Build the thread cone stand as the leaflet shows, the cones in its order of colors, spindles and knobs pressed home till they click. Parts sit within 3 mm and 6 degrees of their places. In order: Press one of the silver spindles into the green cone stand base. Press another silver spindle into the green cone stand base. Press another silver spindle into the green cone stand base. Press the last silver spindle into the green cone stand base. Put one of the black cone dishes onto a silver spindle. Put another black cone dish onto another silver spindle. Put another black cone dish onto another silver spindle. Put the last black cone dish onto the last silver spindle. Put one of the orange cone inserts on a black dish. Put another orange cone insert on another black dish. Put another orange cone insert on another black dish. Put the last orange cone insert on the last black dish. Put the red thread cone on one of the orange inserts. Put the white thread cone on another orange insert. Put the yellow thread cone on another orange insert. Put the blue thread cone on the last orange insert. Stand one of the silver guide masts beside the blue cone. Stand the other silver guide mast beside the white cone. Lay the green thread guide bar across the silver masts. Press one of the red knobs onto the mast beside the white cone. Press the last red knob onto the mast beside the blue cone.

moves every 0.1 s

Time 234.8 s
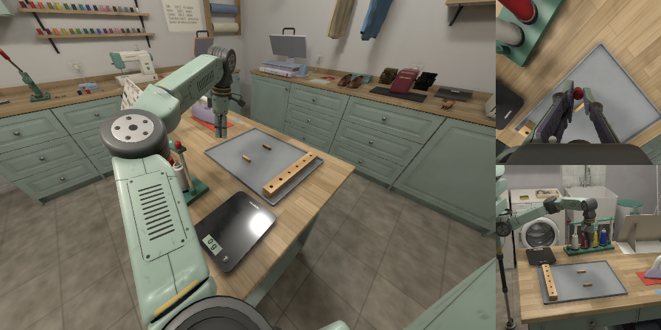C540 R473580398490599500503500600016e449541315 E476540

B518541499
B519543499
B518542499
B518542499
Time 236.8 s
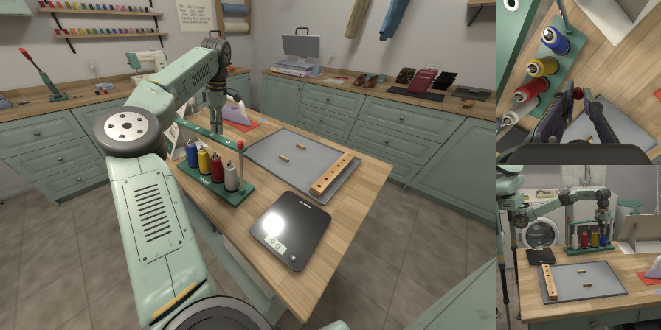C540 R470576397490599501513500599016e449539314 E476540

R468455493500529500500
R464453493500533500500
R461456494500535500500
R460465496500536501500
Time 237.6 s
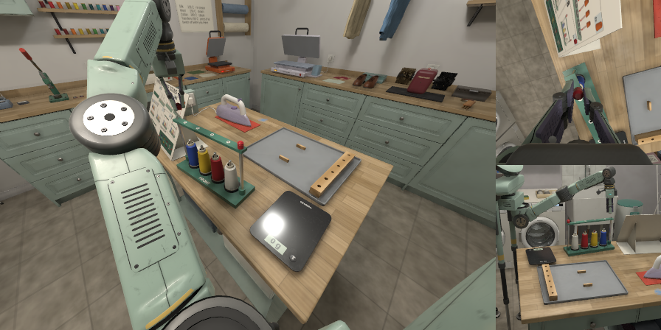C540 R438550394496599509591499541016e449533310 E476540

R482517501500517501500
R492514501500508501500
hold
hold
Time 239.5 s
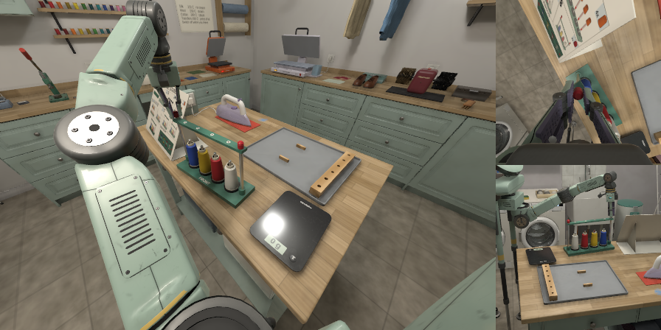C540 R435557395496599510595500531016e442537308 E476540

R500505500
R500507500
R500508500
R500508500
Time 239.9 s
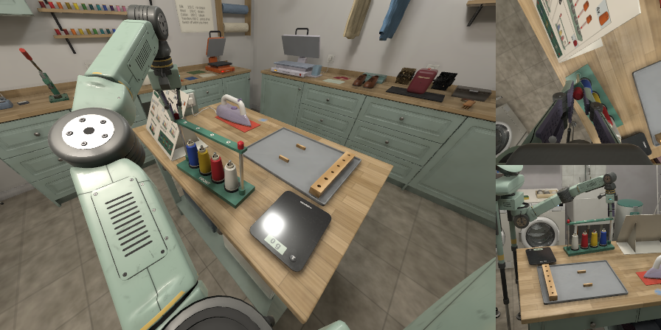C540 R435559395496599510595500531016e441537307 E476540

R500510501
R499511501
R499509501
R499505502
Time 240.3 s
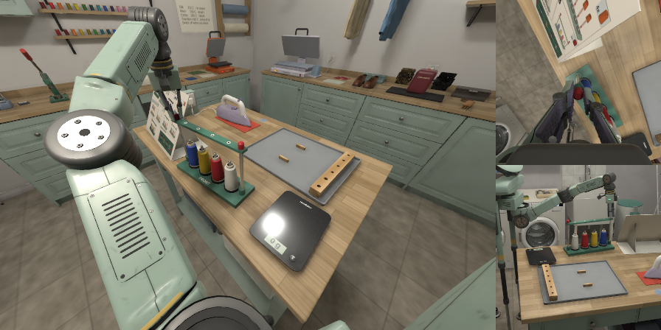C540 R435560395496599511595500531016e440538307 E476540

R499501502
R499500501
R499500500500500500500
hold
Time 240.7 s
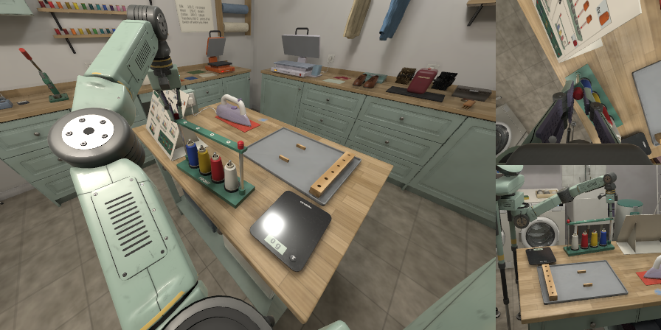C540 R435559395497599510595500531016e441538307 E476540

R500500500
hold
R500500500500500500516
R500500500
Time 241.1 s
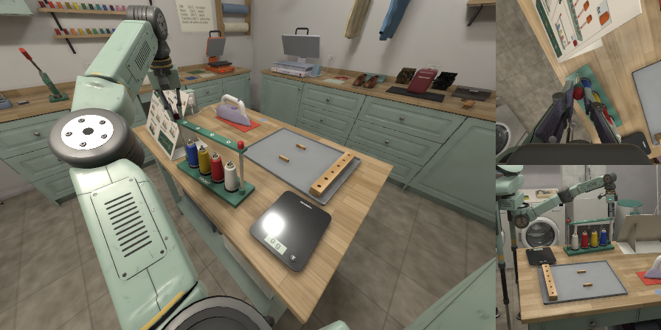C540 R435559395497599510595500531019e441538307 E476540

hold
hold
hold
hold
hold
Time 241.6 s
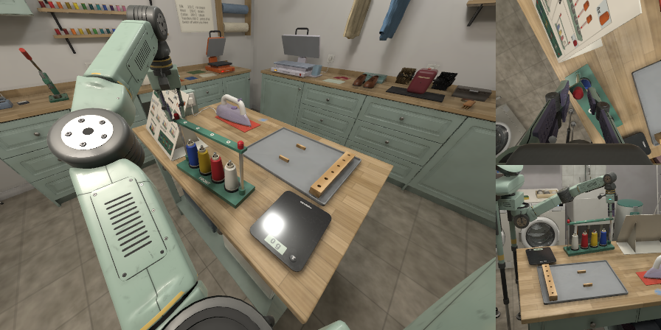C540 R435559395497599510595500531032e441538307 E476540

hold
R504494489500500500518
R507488476
R502485466
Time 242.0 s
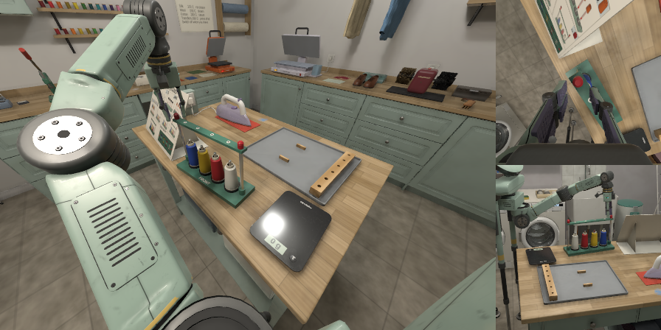C540 R437556388497599511595500531043e437536303 E476540

R492489464
R475499469
R461507476
R460510484
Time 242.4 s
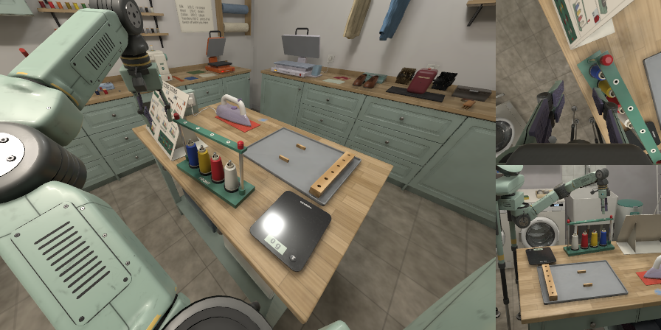C540 R425556377497599511595500531050e427535290 E476540

R469509491
R483506496
hold
hold
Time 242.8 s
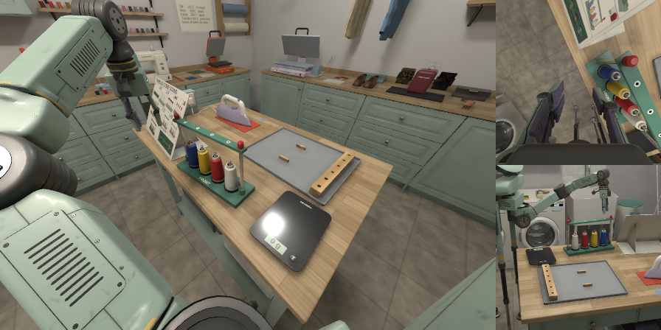C540 R419558375497599510595499531050e424537288 E476540

R500500500
hold
hold
hold
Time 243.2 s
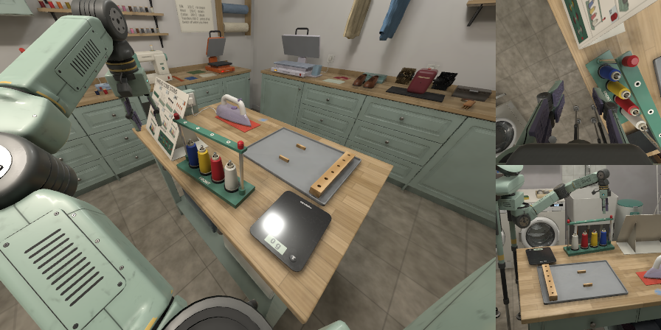C540 R419558375497599510595500531050e424537288 E476540

hold
hold
hold
hold
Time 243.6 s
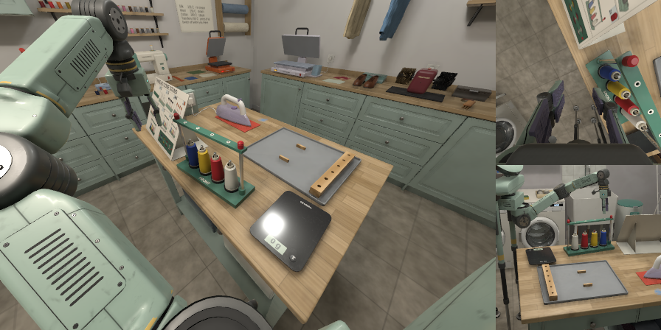C540 R419558375497599510595500531050e424537288 E476540

done
